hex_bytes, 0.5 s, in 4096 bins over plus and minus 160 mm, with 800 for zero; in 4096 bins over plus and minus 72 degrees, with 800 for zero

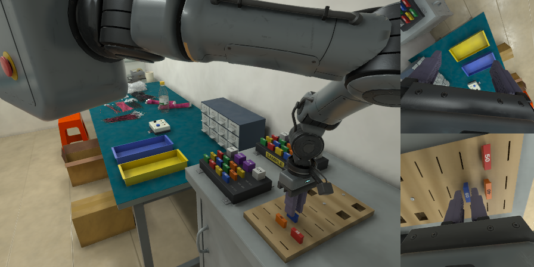R 239 493 530, 0 100 0, -89 0 -45, 18. L -253 135 902, 0 100 0, -97 0 24, 94. Base. Camera 550, -1 44 90, 100 3 0

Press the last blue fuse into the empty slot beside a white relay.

8057F38BC800800800CEA800800800800800800000800800800
